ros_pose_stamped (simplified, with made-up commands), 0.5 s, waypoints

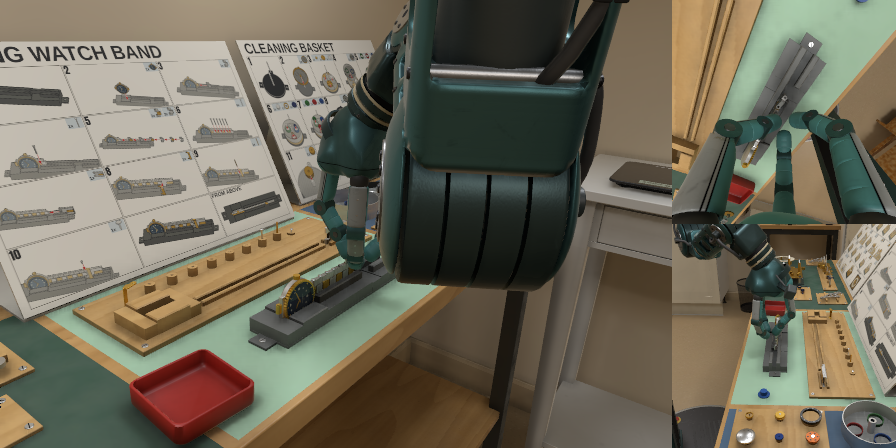R 210 -337 59, 1 0 -100, -94 35 -1, 12, tips 0 -12 151, 14 8 152, -13 8 152. Base. Camera 88 206 295, 25 -90 -35, -96 -28 3
pose: {position: {x: 0.2101, y: -0.3365, z: 0.0589}, orientation: {x: -0.571, y: 0.821, z: -0.003, w: 0.002}}
gripper: {position: 0.0122}
thumb: {thumb_x: 0.0000, thumb_y: -0.0122, thumb_z: 0.1508}
index: {index_x: 0.0137, index_y: 0.0079, index_z: 0.1520}
middle: {middle_x: -0.0132, middle_y: 0.0076, middle_z: 0.1523}
base: {forward: 0.0000, left: 0.0000, turn_left: 0.000}

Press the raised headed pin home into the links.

pose: {position: {x: 0.2093, y: -0.3355, z: 0.0390}, orientation: {x: -0.571, y: 0.821, z: 0.001, w: 0.001}}
gripper: {position: 0.0176}
thumb: {thumb_x: 0.0000, thumb_y: -0.0211, thumb_z: 0.1549}
index: {index_x: 0.0134, index_y: 0.0081, index_z: 0.1520}
middle: {middle_x: -0.0132, middle_y: 0.0080, middle_z: 0.1523}
